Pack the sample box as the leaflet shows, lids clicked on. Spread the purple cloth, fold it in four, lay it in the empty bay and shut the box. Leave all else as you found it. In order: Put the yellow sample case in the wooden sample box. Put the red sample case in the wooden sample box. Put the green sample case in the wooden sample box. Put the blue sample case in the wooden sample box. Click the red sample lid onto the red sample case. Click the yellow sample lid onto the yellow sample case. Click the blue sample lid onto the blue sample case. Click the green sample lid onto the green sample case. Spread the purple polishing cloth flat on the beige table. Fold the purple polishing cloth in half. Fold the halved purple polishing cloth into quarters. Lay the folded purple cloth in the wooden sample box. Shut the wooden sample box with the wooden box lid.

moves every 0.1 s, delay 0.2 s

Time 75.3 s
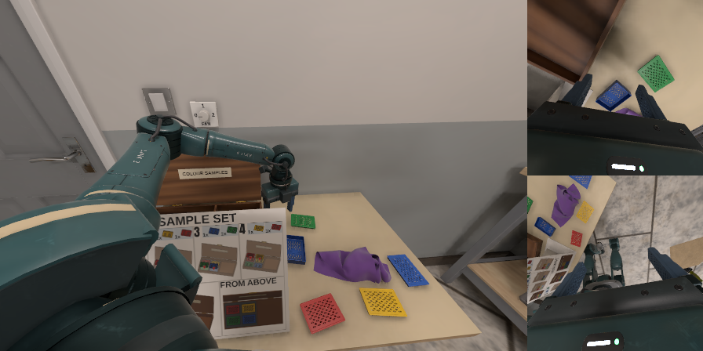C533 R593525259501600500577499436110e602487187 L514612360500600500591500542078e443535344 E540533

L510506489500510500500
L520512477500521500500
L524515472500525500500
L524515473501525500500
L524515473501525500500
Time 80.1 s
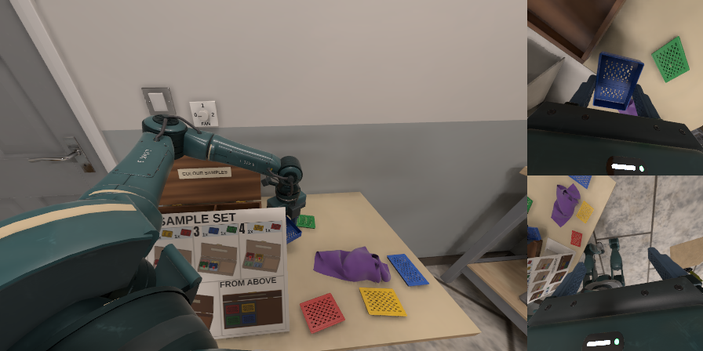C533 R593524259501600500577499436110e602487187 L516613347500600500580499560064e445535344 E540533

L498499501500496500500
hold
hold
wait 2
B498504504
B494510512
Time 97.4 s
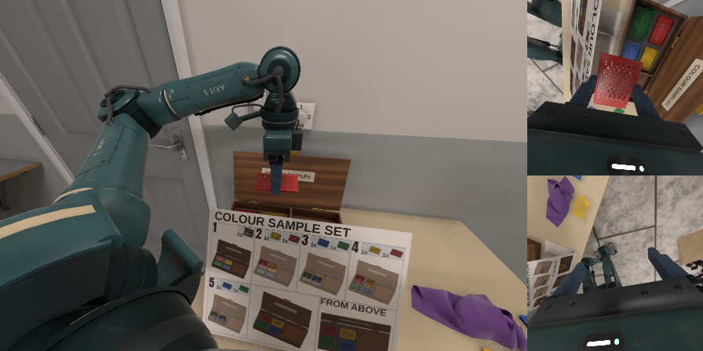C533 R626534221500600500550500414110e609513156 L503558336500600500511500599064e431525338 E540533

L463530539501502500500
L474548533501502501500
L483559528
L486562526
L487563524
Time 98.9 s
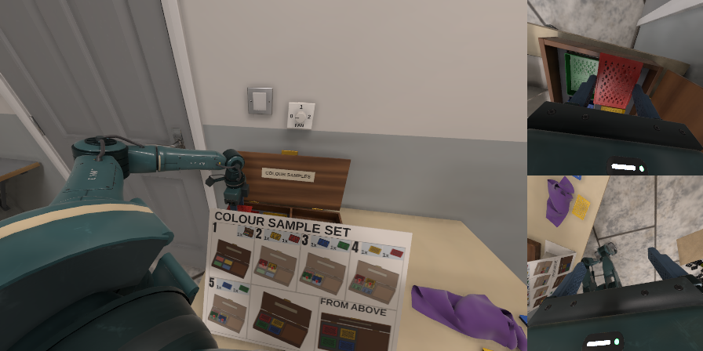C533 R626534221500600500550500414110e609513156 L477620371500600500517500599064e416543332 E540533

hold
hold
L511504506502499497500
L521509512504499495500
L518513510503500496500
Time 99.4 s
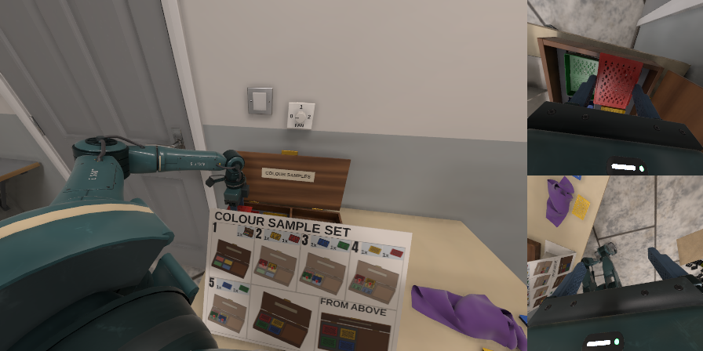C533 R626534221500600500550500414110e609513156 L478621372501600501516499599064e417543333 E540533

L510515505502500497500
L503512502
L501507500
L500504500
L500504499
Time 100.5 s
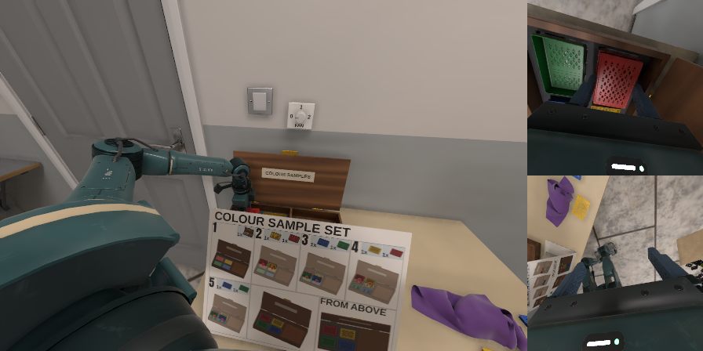C533 R626534221500600500550500414110e609513156 L484628375505600505516494599064e421545335 E540533

L498500499
L498500498
L497500497
L497500498
L498501499499500501500
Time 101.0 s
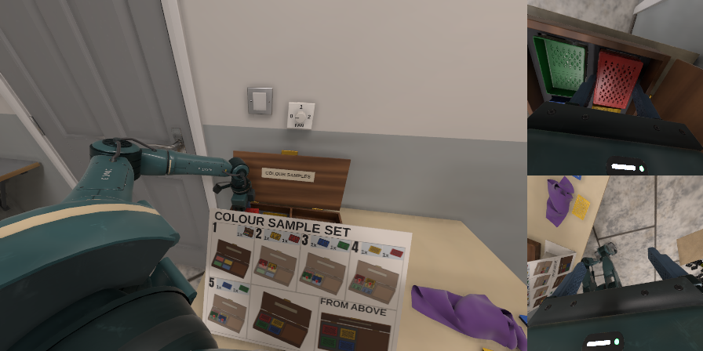C533 R626534221500600500550500414110e609513156 L483628374506600504516495599064e420545335 E540533

L499501499499500502500
L499502499498500503500
L499502499497499503500
L499502499497499503500
L499502499498499503500
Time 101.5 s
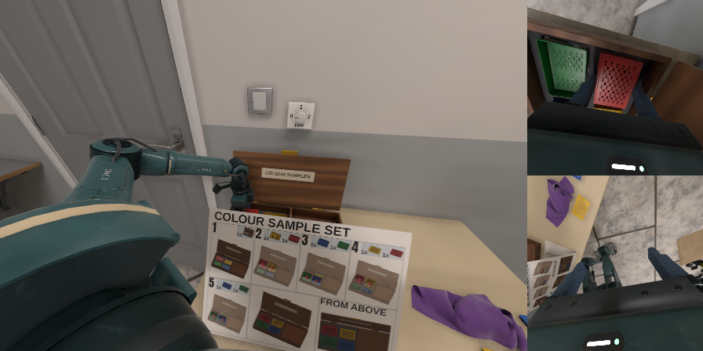C533 R626534221500600500550500414110e609513156 L482628374503600503517497599064e422545335 E540533

L499502499
L500502500
L500501500499499501500
hold
hold
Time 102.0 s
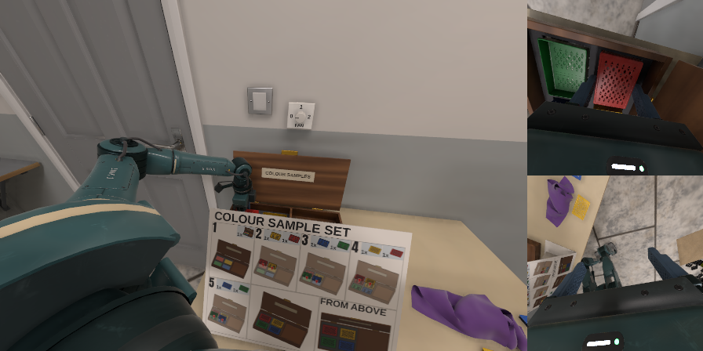C533 R626534221500600500550500414110e609513156 L483628374500600500516499599064e424545337 E540533

hold
L500501499500500500510
L500501499500500500507
hold
hold
hold
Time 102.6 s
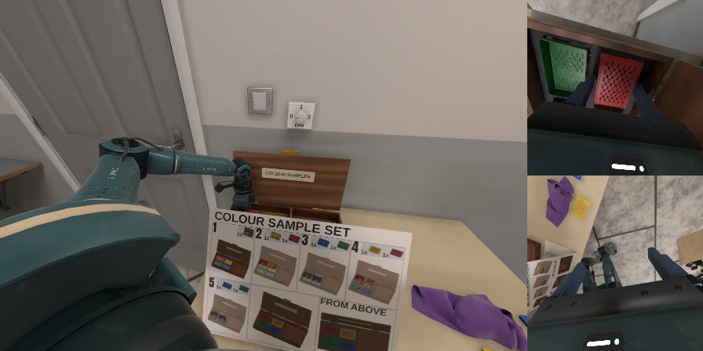C533 R626534221500600500550500414110e609513156 L483629374500600500516500599071e424545336 E540533

hold
L500496501
L500494500
L500495500
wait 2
L500500500
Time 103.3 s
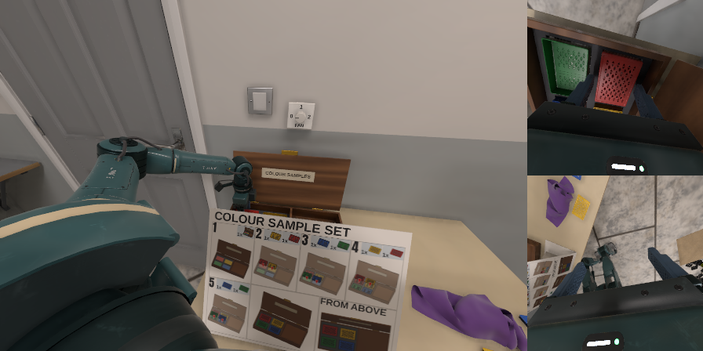C533 R626534221500600500550500414110e609513156 L482627374500600500516500599071e423545336 E540533

L500500500500500500469
hold
L500501500
hold
hold
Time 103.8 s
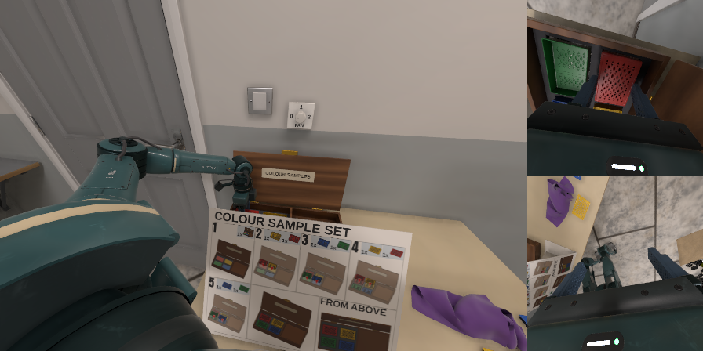C533 R626534221500600500550500414110e609513156 L482627374500600500516500599051e423545336 E540533

hold
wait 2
L500501500
L500503500
L500505500
L500506500
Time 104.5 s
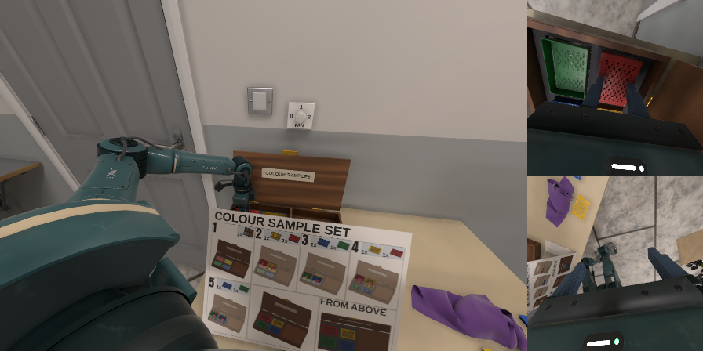C533 R626534221500600500550500414110e609513156 L482628374500600500516500599040e423545336 E540533

L500509500
L500511500
L499513500
R500500502500500500500 L499515500
L500501501
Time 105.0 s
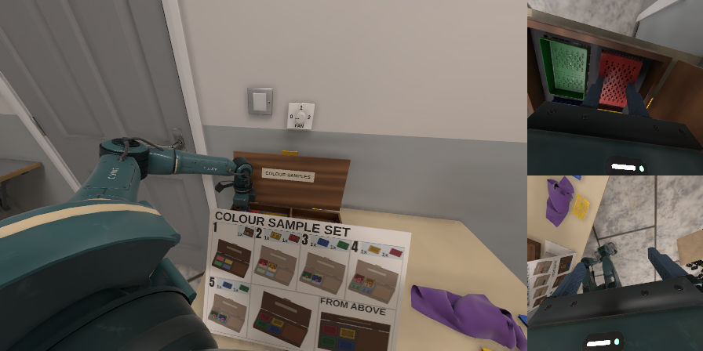C533 R626535221500600500550500414110e609514157 L483628375500600500516500599040e424546337 E540533

hold
L500502500
hold
hold
hold
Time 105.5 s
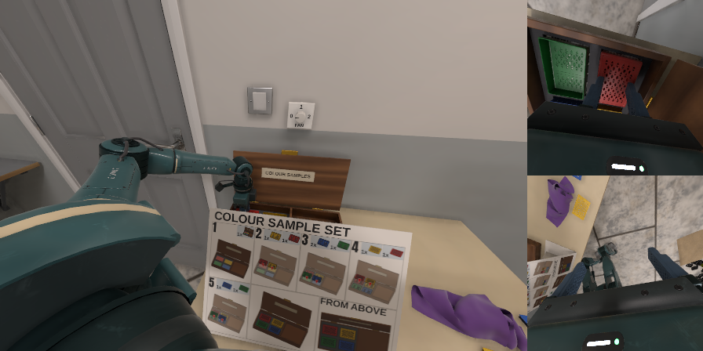C533 R626534221500600500550500414110e609514156 L483628374500600500516500599040e424546337 E540533

L499494499
L499485499
L500475500
L500471500
L500480500
L500493500
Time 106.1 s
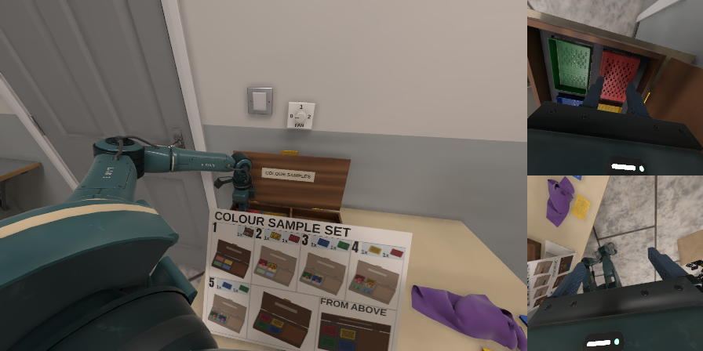C533 R626534221500600500550500414110e609514156 L482621374500600500516500599040e421544335 E540533

hold
hold
L510497495499500500540
L523493490499501500540
L538492484500501500540
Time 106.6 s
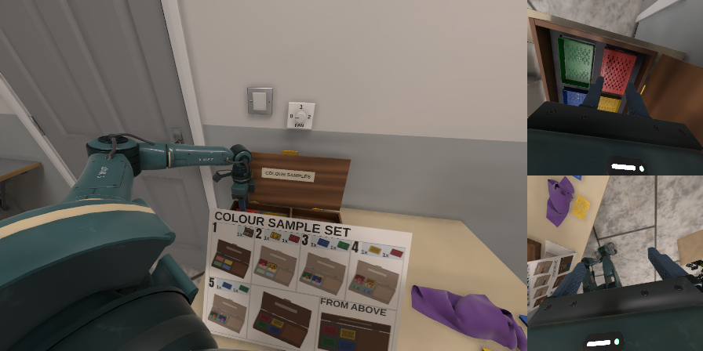C533 R626534221500600500550500414110e609514156 L484617373500600500516500599045e422543335 E540533

L547493479500501500540
L552494476500502500540e536496516
L551494476500502500536e538495514
L544494480e535495510
L534495485500501500500
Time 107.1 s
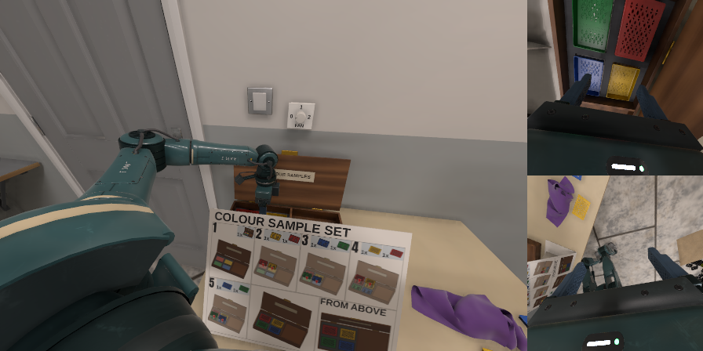C533 R626535221500600500550500414110e609514156 L508613363500600500519500598090e437542342 E540533

L519497492
hold
L500501500
hold
L500500500
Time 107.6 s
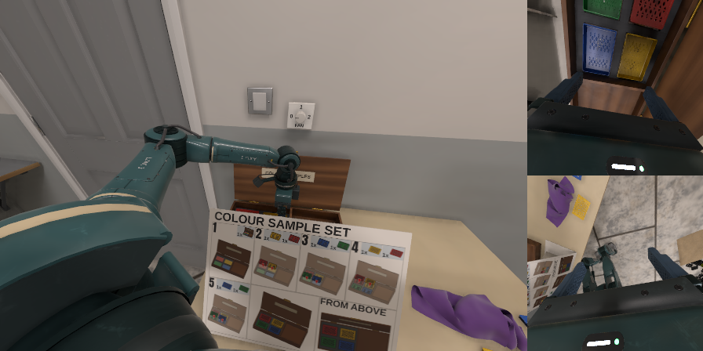C533 R626534221500600500550500414110e609514156 L517612358500600500520500598108e445541344 E540533

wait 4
B501499500
B503494500
B506488500
B510481500
B514476501
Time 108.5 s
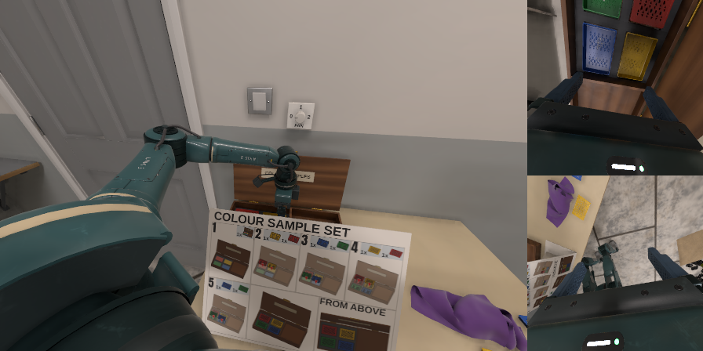C533 R626534220500600500550500414110e611514156 L517612358500600500520500598108e446541344 E540533

L500500499 B516471501
B518468500
B519465500
B519465501
B519465501
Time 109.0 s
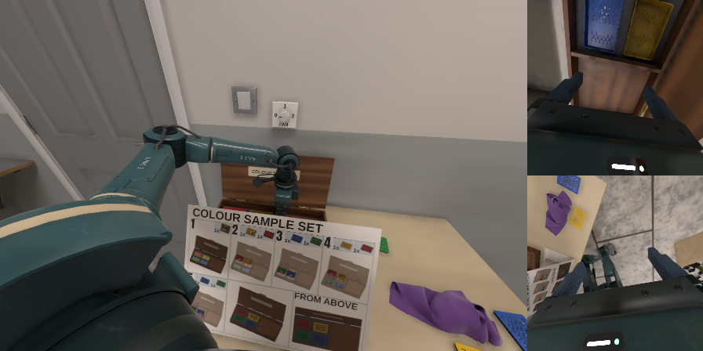C533 R626534221500600500550500414110e612514156 L517612358500600500520500598108e447541344 E540533

B518467500
B517469500
B515473500
B512478501
B509484500
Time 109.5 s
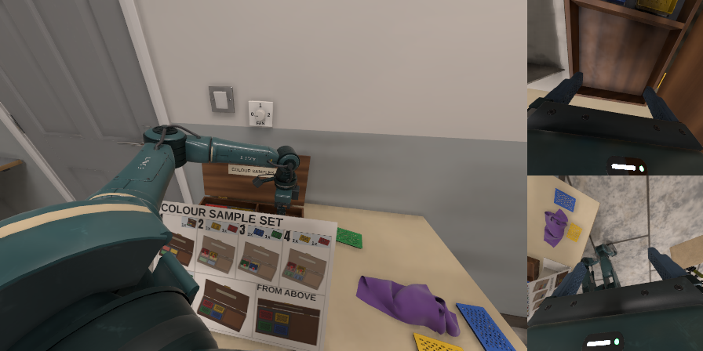C533 R626534221500600500550500414110e611514156 L517612358500600500520500598108e446541344 E540533

B505490500
hold
hold
hold
hold
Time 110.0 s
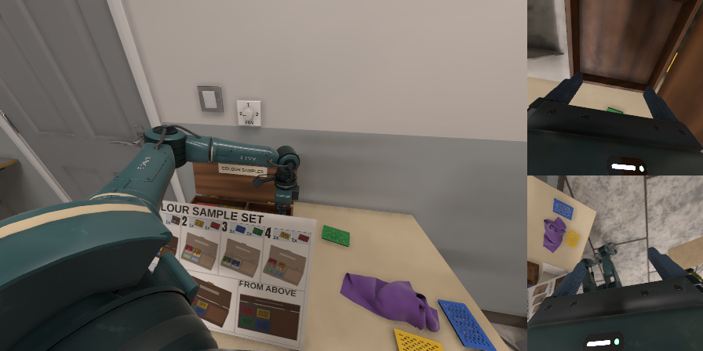C533 R626535221500600500550500414110e609514156 L517612358500600500520500598108e445541344 E540533

hold
hold
Le503491500
Le504483500
Le506481500
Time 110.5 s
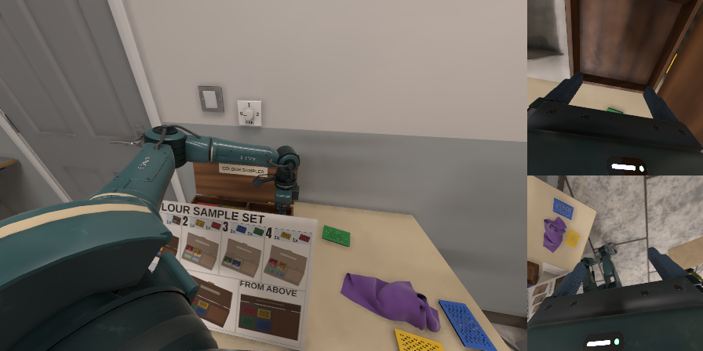C533 R626534221500600500550500414110e609514156 L517612358500600500520500598108e445540344 E540533

Le505479499
Le508479499
Le508479498
Le510480498
L500500500e509483498
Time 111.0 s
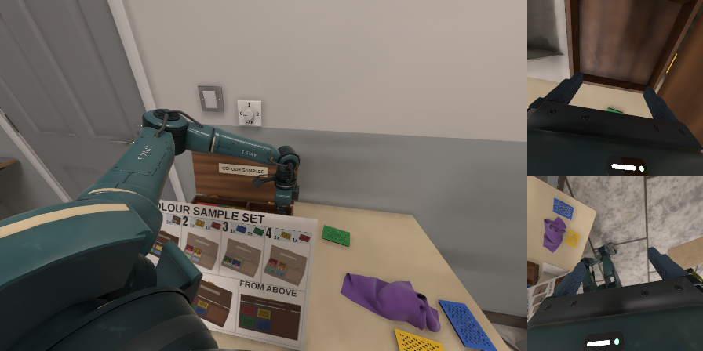C533 R626534221500600500550500414110e609514156 L517612358500600500520500598108e449529344 E540533

Le505488498
hold
hold
hold
hold
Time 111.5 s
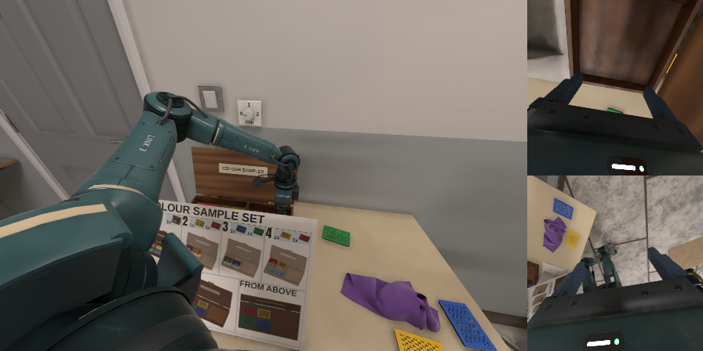C533 R626534221500600500550500414110e609514156 L517612358500600500520500598108e451524343 E540533

L512500490e505506502
L525500479500501500500e514512504
L538500468e528510504
L545500462500501500500e540505502
L549500459500502500500e549499498
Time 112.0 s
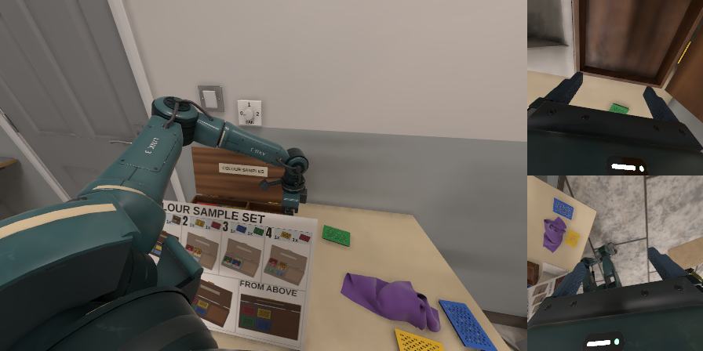C533 R626534221500600500550500414110e609513156 L526611350500600500520500598108e457527344 E540533

L550500459500502500500e552498494
L549501458
L546502456500501500500
L542505453500502499500
L539507450
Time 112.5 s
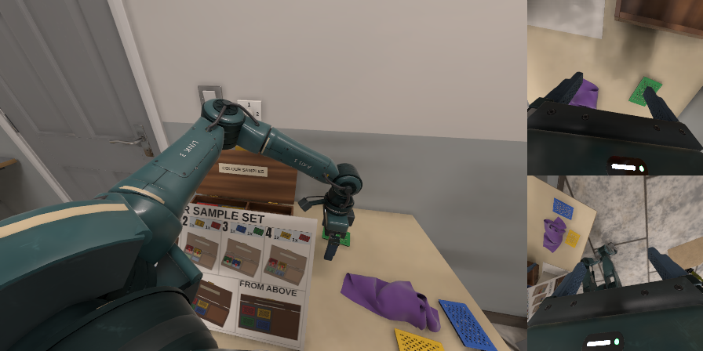C533 R626534221500600500550500414110e609513156 L552612328499600500523500597108e484527341 E540533

L536508448500501500500
L534509447500501500500
L534510447e543507471
L534510447500501499500
L534509447500502500500
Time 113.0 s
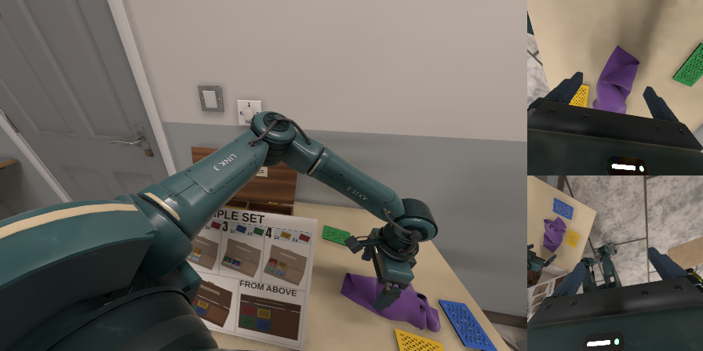C533 R626534221500600500550500414110e609513156 L572616300499600500525500597108e509532328 E540533

L533509448
L528508455
L522506465500501499500
L512504482
L504502495
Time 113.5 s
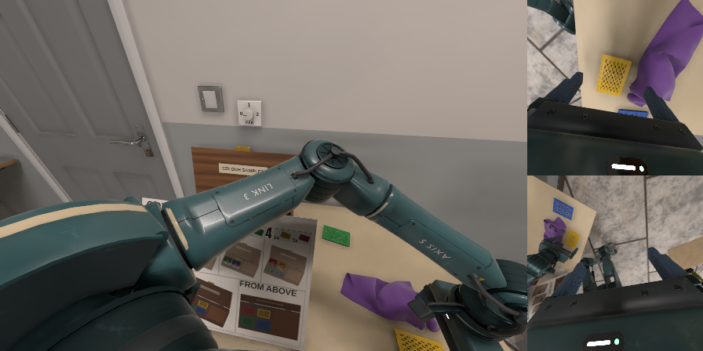C533 R626534221500600500550500414110e609514156 L587621276499600500527500596108e526539309 E540533

L500502501
hold
L500501500
hold
hold
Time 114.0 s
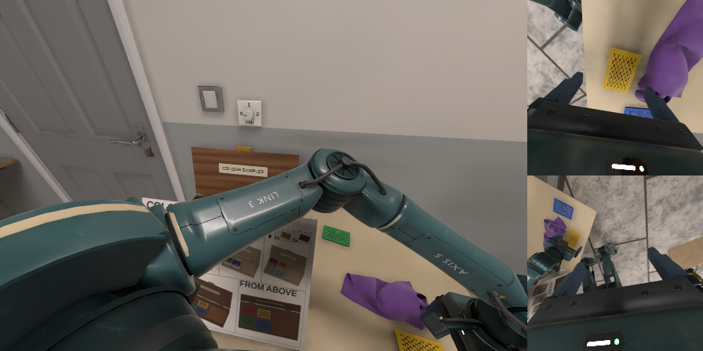C533 R626534221500600500550500414110e609514156 L588622274500600500527500596108e527539308 E540533

L500507503500500500470
L500514506500501500500
L500520508
L501522507
L500521504
L500518501
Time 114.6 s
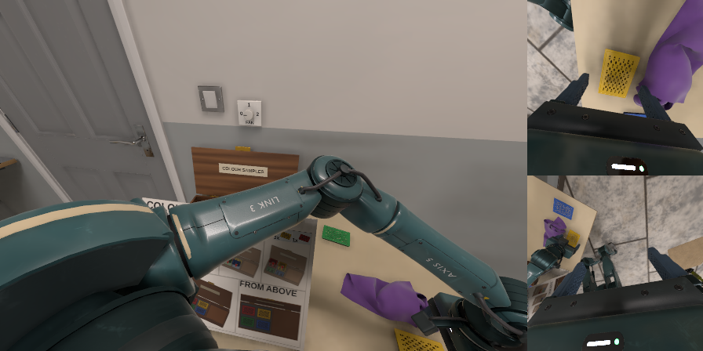C533 R626534221500600500550500414110e609514156 L588629277500600500528500596080e527544308 E540533

L500512500
L500508500
hold
L500501500
hold
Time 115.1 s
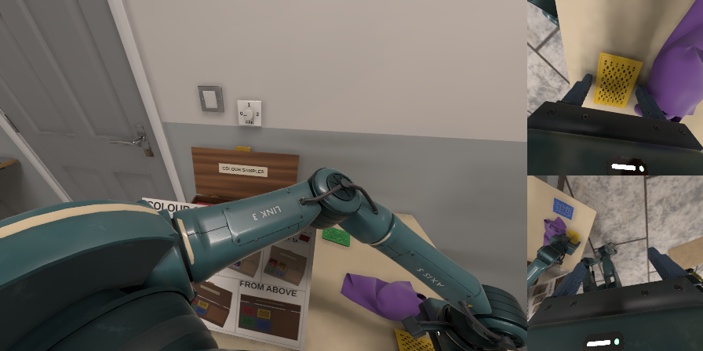C533 R626534221500600500550500414110e609514156 L588636277500600500528500596078e527548307 E540533

hold
L500500500500500500478
hold
hold
hold
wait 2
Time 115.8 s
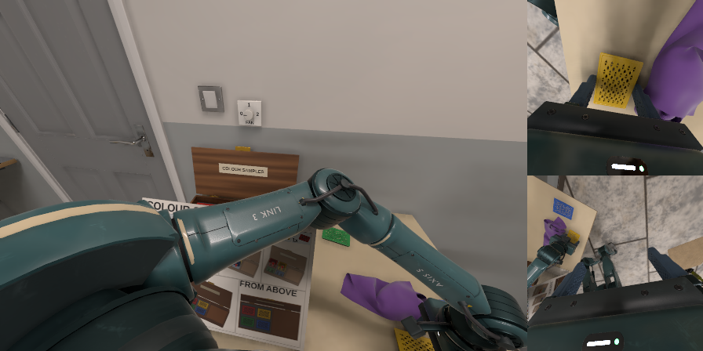C533 R626534221500600500550500414110e609514156 L588636277500600500528500596064e527548307 E540533

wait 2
L500489500
L499477502
L495468512
L490467524
L484473542499499500500
L479482555499498500500
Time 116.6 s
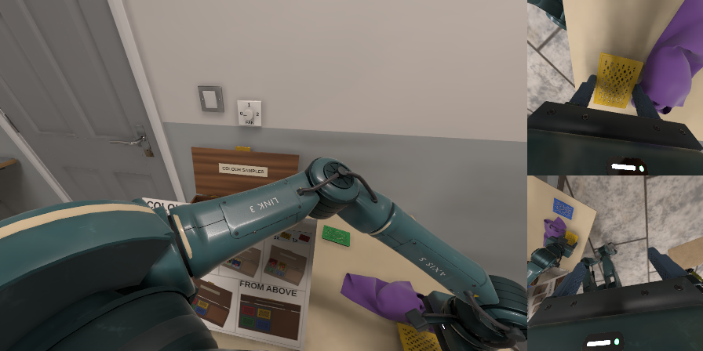C533 R626534221500600500550500414110e609514156 L587625281500600501528499596064e524540313 E540533

L476487561500498500500
L476488562500498501500e466489530
L476488562500498501500e466489526
L475488561500498500500
L470490558
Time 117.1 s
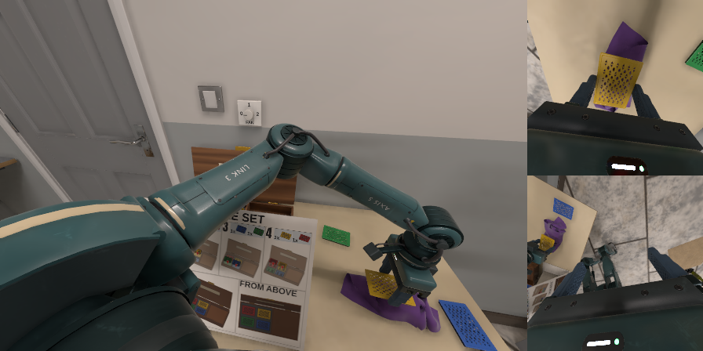C533 R626534221500600500550500414110e609514156 L576616310500600500525500597064e506533330 E540533

L463492554501499500500
L453497544501498501500
L444502533
L439504527500499500500e443495515
L437504525500499500500e442494510
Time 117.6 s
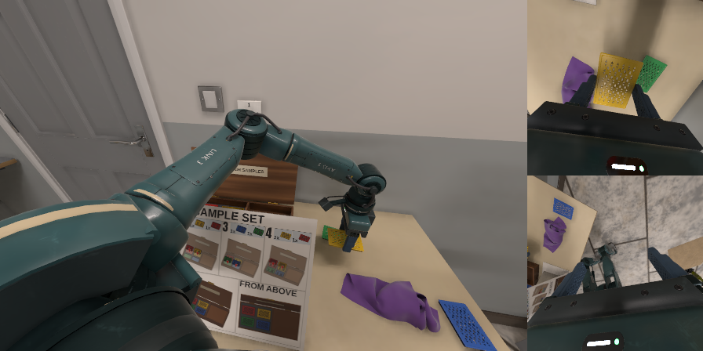C533 R626534221500600500550500414110e609514156 L555613338500600500522500597064e482531342 E540533

L438505525
L438505525500499501500
L438505525500498501500
L438505524e441514493
L438505525
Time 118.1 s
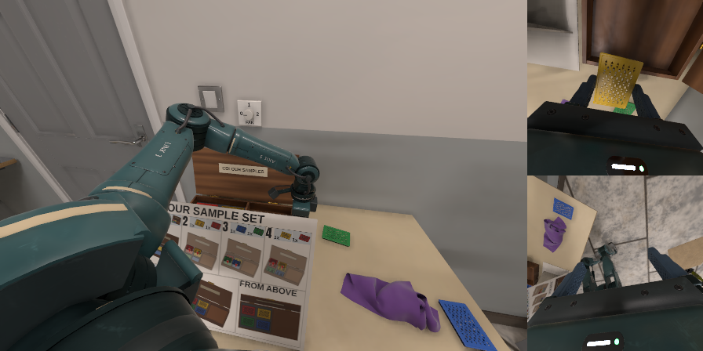C533 R626534221500600500550500414110e609514156 L522615351500600500521500598064e450530344 E540533

L437505525500499500500
L437505525
L438504525500499501500
L438504525500498501500
L440504524
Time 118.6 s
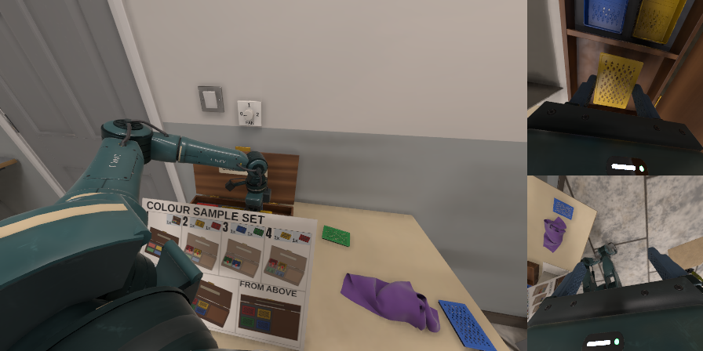C533 R626535221500600500550500414110e609514156 L489618364500600500519500598064e421538335 E540533

L448504521
L459504516
L478503509
L493502503
L500501501
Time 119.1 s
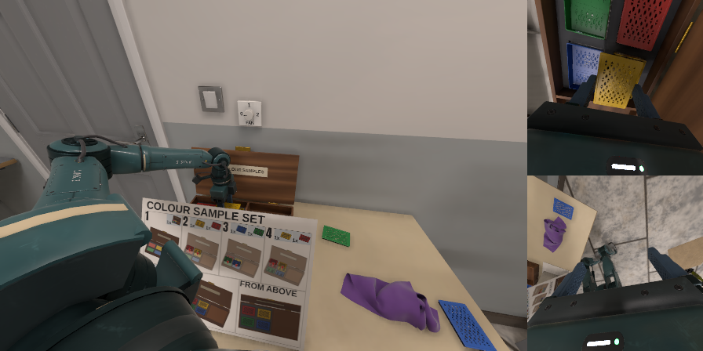C533 R626535221500600500550500414110e609514156 L462620375500600500517500598064e409542326 E540533

hold
hold
hold
L511506506502499497500
L520511512504498495500
L517514511503498495500
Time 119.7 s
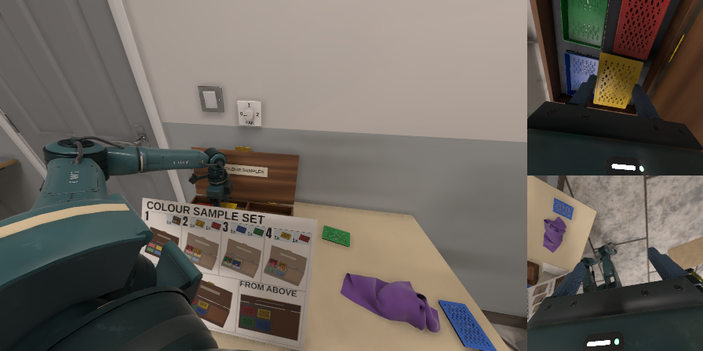C533 R626535221500600500550500414110e609514156 L462620376500600500517500598064e410542327 E540533

L508514506502499497500
L502511502
L501507500
L500505499
L500504500
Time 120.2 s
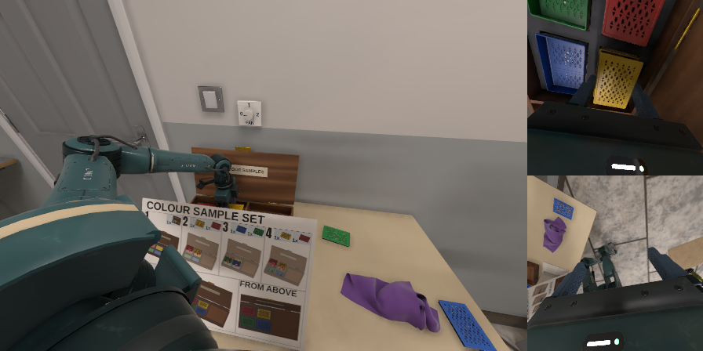C533 R626535221500600500550500414110e609514156 L468627379506600504515495599064e414542330 E540533

L500503500
hold
hold
L499500499499501499500
L499499499
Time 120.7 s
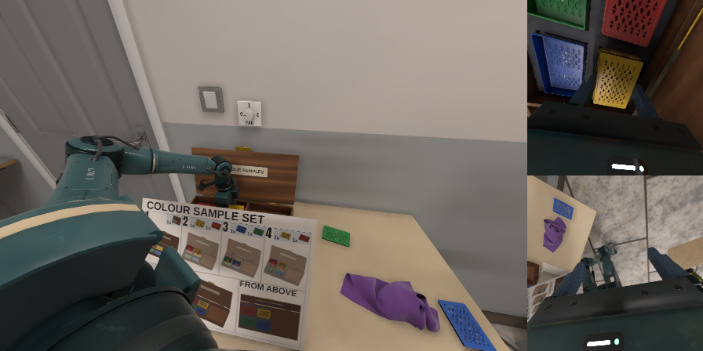C533 R626535221500600500550500414110e609514156 L468628379505600505515494599064e414542331 E540533

L499499499
L498499499
L497499498
L497500498
L498501499500500501500
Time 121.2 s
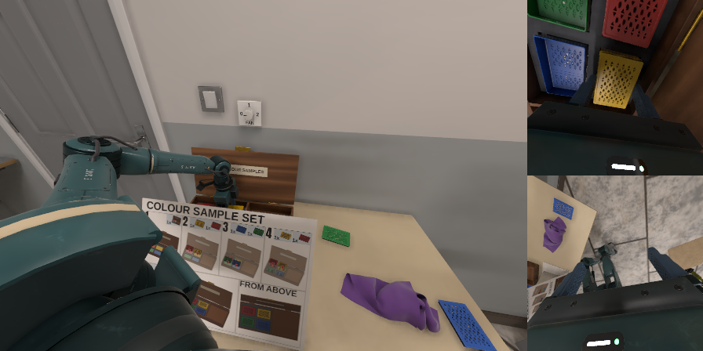C533 R626535221500600500550500414110e609514156 L467628379506600504516495599064e413542330 E540533

L499502499498500502500
L499502499497500503500
L499502499497500503500
L499502500498500504500
L499502500498499503500
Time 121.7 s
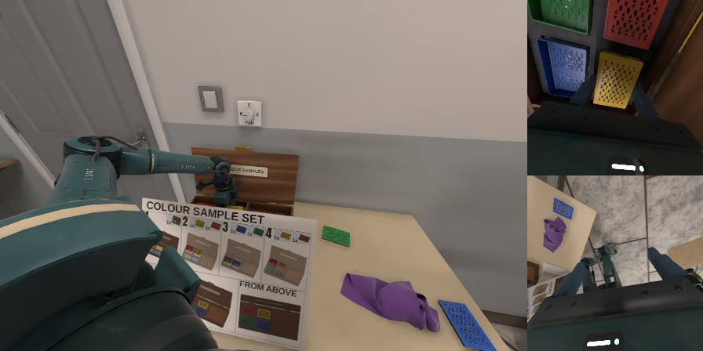C533 R626535221500600500550500414110e609514156 L467628378503600502517497599064e414542331 E540533

L499502500499499502500
L499501500
hold
hold
L499501500500500501510
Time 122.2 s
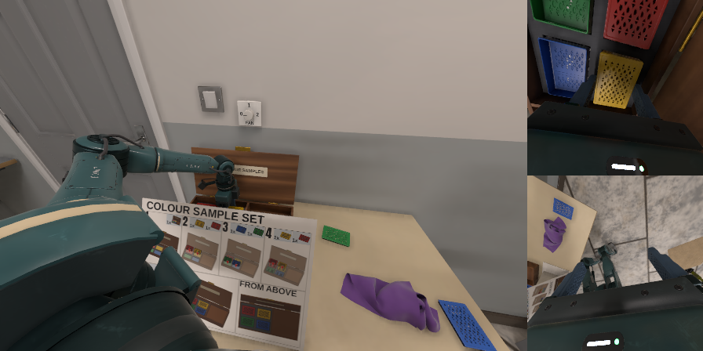C533 R626535221500600500550500414110e609514156 L467628378500600500516500599064e416542332 E540533

L499501500500500501507
hold
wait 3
L500496500
L500493500
hold
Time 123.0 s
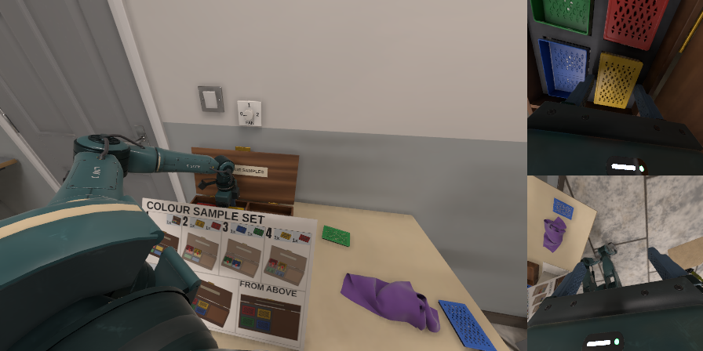C533 R626535221500600500550500414110e609514156 L466629378499600500516500599071e416542332 E540533

hold
hold
hold
L500500500500500500469
hold
hold
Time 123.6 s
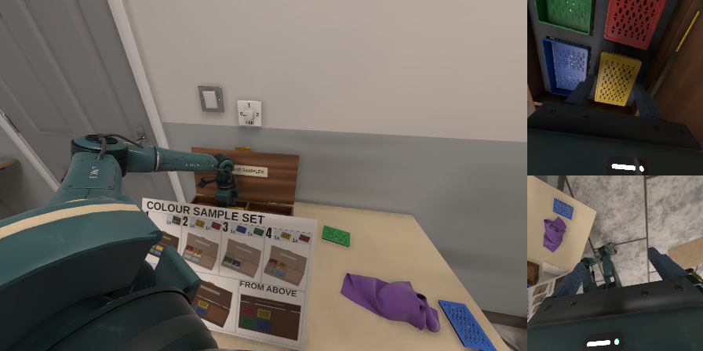C533 R626535221500600500550500414110e609514156 L466627378499600500516500599071e416542332 E540533

hold
hold
hold
L500501500
hold
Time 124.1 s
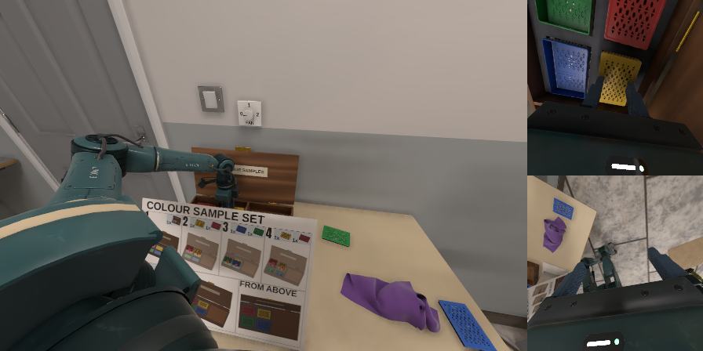C533 R626535221500600500550500414110e609514156 L466627378499600500516500599040e416542332 E540533

L500501500
L500503500
L500505500
L500506500
L500508500
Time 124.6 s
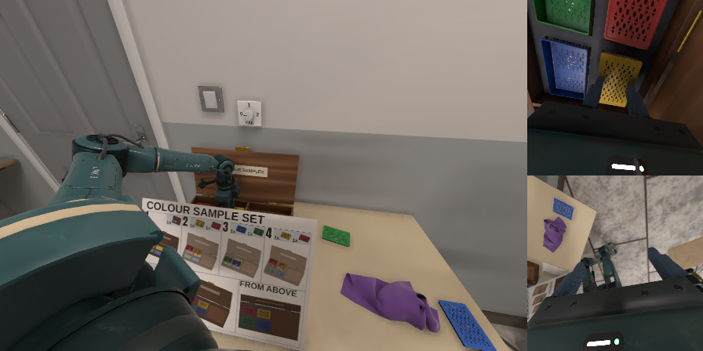C533 R626535221500600500550500414110e609514156 L466628378499600500516500599040e416542332 E540533

L500510500
L500512500
L500514500
L500502501
hold
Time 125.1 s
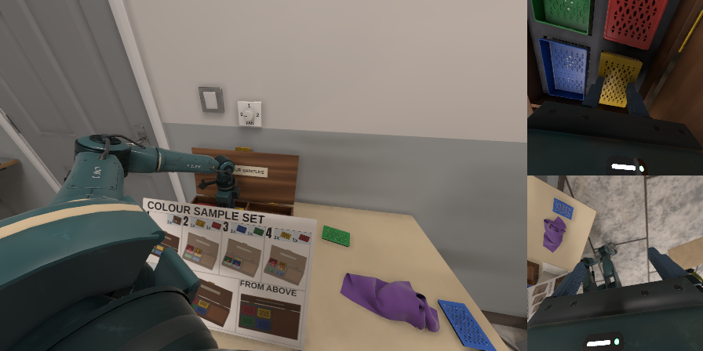C533 R626535221500600500550500414110e609514157 L467629379499600500516500599040e417542333 E540533

hold
hold
hold
hold
L499494499
L499485499
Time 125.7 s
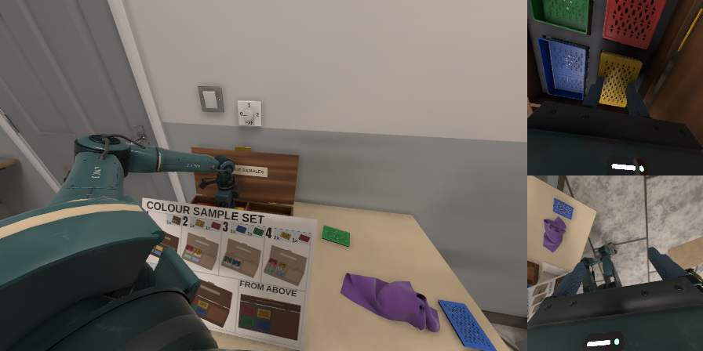C533 R626535221500600500550500414110e609514156 L467628379499600500516500599040e417542332 E540533

L500475499
L500472499
L500481500
L500493500
hold
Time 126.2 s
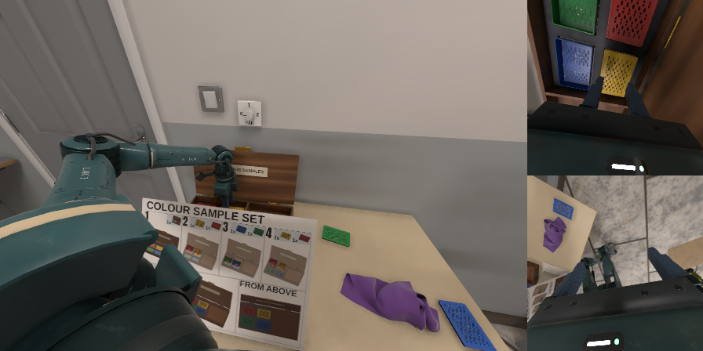C533 R626535221500600500550500414110e609514156 L466618378500600501516500599040e413541330 E540533

hold
L518495493499506499538
L535491485499513499500
L546490479500518500500
L548492478500519500500e525490515
